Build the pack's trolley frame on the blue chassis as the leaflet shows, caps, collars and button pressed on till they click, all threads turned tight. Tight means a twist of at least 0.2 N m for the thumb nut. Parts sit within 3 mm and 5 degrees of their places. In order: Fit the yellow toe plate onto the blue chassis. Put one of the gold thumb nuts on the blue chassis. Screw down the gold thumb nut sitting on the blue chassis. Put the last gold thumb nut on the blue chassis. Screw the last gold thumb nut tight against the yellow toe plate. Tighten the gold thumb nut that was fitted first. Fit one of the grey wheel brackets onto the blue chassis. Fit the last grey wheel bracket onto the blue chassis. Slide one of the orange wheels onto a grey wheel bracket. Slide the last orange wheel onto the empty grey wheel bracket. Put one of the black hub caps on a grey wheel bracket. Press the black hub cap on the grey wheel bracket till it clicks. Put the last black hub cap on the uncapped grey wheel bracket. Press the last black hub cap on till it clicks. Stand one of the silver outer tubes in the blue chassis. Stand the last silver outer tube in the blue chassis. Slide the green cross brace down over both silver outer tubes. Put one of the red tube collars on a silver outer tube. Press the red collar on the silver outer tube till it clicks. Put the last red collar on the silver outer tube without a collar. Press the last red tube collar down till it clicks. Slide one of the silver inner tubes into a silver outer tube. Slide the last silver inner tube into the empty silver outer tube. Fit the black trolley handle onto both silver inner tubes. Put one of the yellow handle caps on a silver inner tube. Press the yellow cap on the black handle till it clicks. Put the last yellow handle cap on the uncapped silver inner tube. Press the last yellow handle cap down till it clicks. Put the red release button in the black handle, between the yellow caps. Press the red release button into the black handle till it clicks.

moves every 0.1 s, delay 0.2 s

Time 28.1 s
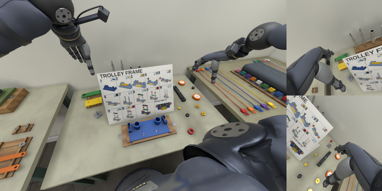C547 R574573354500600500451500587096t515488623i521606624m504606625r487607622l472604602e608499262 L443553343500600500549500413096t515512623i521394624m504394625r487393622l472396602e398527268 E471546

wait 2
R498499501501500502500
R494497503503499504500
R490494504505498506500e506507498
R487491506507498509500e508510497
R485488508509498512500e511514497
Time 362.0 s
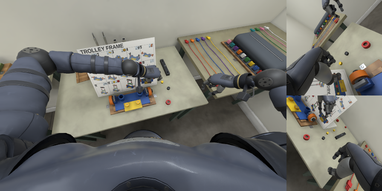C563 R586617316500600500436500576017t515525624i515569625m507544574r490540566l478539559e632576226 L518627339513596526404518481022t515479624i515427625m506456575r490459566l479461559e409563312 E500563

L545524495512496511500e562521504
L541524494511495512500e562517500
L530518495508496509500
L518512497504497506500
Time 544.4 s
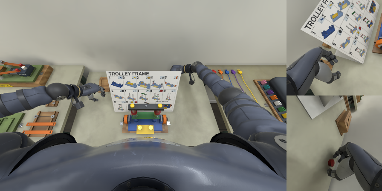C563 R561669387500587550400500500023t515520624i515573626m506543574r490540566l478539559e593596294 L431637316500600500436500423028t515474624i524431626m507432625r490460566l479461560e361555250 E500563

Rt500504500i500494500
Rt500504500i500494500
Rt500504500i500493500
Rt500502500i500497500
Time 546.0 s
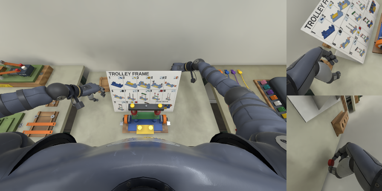C563 R561663386500587550400500500010t515529624i515563625m507544567r490540559l479539554e598593293 L431637316500600500436500423028t515474624i524431626m507432625r490460566l479461560e361555250 E500563

Rm500501499r499501499l500501499
R501500500
R501499500
Rr500502499
hold
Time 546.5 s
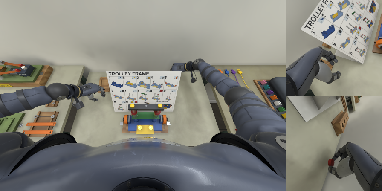C563 R561663386500587550400500500010t515529624i515563625m507544564r490541558l479541552e598593293 L431637316500600499436500423028t515474624i524431626m507432625r490460566l479461560e361555250 E500563

hold
R497488496501496502500
R493475491501492503500
R490463485501489504500
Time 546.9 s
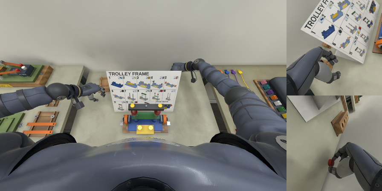C563 R561663386500587550400500500010t515529624i515563625m507544564r490543557l478541552e598593293 L431637316500600500436500423028t515474624i524431626m507432625r490460566l479461560e361555250 E500563

R487455482500487504500m500500499
R487452480500486504500t501508498i501492498e520482494
R487451479499486504500t501510498i501490498e518481495
R487452477499487503500t501512497i501489497l500501499e516482496
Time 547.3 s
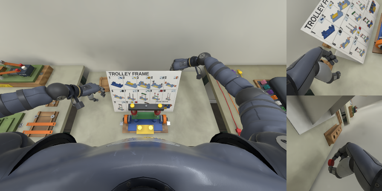C563 R557648381488586550401495485010t515529624i515563625m507545564r490543557l478541552e605589290 L431637316500600499436500423028t515474624i524431626m507432625r490460566l479461560e361555250 E500563

R487452476499487503500t501513496i502487496
R487454475498487502500t502515496i503485495m500501500
R487454474498488502500t502516495i503484494r500500499
R486456473499488502500
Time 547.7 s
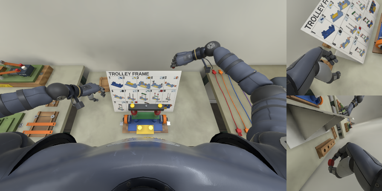C563 R550625369473585545408490463009t515530624i515563625m507544563r490543556l478542551e613581287 L431637316500600499436500423028t515474624i524431626m507432625r490460566l479461560e361555250 E500563

R485458471499487503500i502484495e508486498
R482461468499486503500
R481464466500485503500
R478468464500485503500
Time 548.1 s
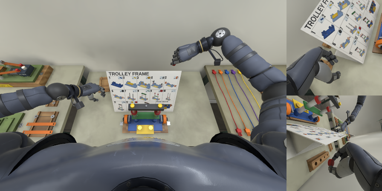C563 R543606357463585538416487447009t515530624i516563625m507545563r490543556l478542551e617575286 L431637316500600499436500423028t515474624i524431626m507432625r490460566l479461560e361555250 E500563

R476474462500484503500
R474480460501484503500e500496502
R472486458501484503500
R472491456501484501500
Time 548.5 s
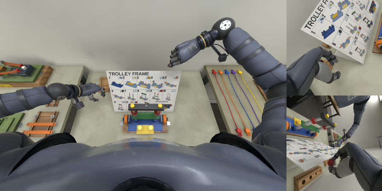C563 R533593340452583529432485429009t516530624i515563625m507545563r490543556l478542551e618572286 L431637316500600499436500423028t515474624i524431626m507432625r490460566l479461560e361555250 E500563

R471496455502484500500t501513496i502486495
R471500455503485499500t501512497i502488496
R472503455503487499500t501513496i502486495
R473505454503488498500t501512497i502488497e488503511
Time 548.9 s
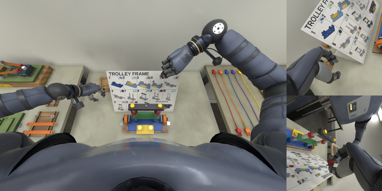C563 R520590320445582519450487414009t515530624i515563625m507545563r490543556l478542551e616572288 L431637316500600499436500423028t515474624i524431626m507432625r490460566l479461560e361555250 E500563

R474507454504488496500t500507498i501493498e486502514
R475509455505489496500t500508498e484503515
R477509458504491496500t501509497i502490497
R483507469503494496500t501511497i502488497
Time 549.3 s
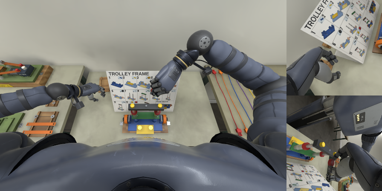C563 R509592300446583514466494406010t515529624i515563625m507545563r490543556l478542551e611574293 L431637316500600499436500423028t515474624i524431626m507432625r490460566l479461560e361555250 E500563

R490504481502496498500t501513496i502487496
R496502491501498499500t501511497i501489496
Rt501507499i501493498
hold
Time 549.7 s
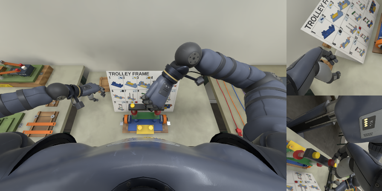C563 R503595289449585514474500403010t515529624i516563625m507545563r490543556l478542551e605576298 L431637316500600500436500423028t515474624i524431626m507432625r490460566l479461560e361555250 E500563

Rl500500501
R500501500r500500501
R500502500500500499500
R500503500500500497500
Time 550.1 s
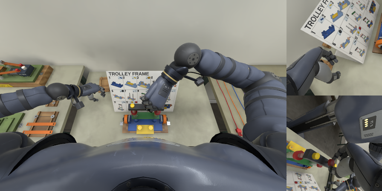C563 R502595288449585514474500403010t515529624i516563625m507545563r490543556l478542551e604576299 L431637316500600500436500423028t515474624i524431626m507432625r490460566l479461560e361555250 E500563

R499503500
R499502500
R500503500
R501505500
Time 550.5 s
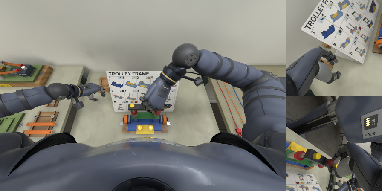C563 R502597288452587513475501403010t515529624i516563625m507545563r490543557l478542552e603576299 L431637316500600500436500423028t515474624i524431626m507432625r490460566l479461560e361555250 E500563

R501506500
R500505500
R500503500
hold
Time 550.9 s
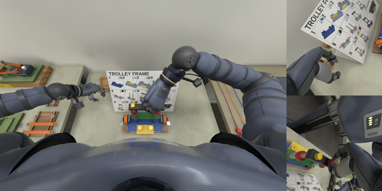C563 R502599288452586513474501403010t515529624i516563625m507545563r490543557l478542552e603577299 L431637316500600500436500423028t515474624i524431626m507432625r490460566l479461560e361555250 E500563

hold
R500500499t500506498i500494498
Rt500503499i500497499
Rt500499500i500501500
R500500500t500498500i500502500
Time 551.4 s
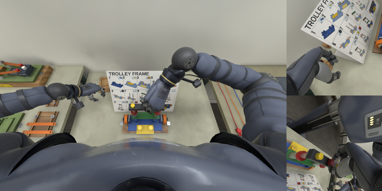C563 R502599288452586514474501403010t515529624i515563625m507545563r490543557l478542552e604577298 L431637316500600500436500423028t515474624i524431626m507432625r490460566l479461560e361555250 E500563

Rt500497500i500503500
Rt500496500i500504500
Ri500504500m500500501r500500501l500500501
Rm500499505r500500503l501498503
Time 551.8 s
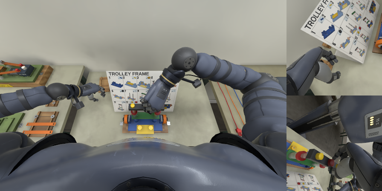C563 R502599288452586514474501403014t515527624i515566625m507545563r490543557l478542552e604577298 L431637316500600500436500423028t515474624i524431626m507432625r490460566l479461560e361555250 E500563

Rm500500506r500500504l501497505
R500495500m500500506r500500504l500499504
R500489501m500500505r500498505l500500503
R502490505m500499504l500500502
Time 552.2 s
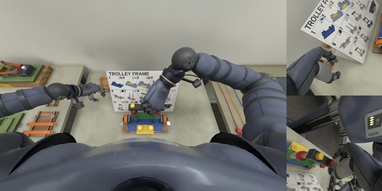C563 R502599288452586513474501403018t515524624i515570625m507545568r490542560l478540555e603577298 L431637316500600500436500423028t515474624i524431626m507432625r490460566l479461560e361555250 E500563

R504494510m499499504r500498503
R505498513m499500502r500500502l501500501
R505500512m500500502r500500502l501500501
R504502508m500500501
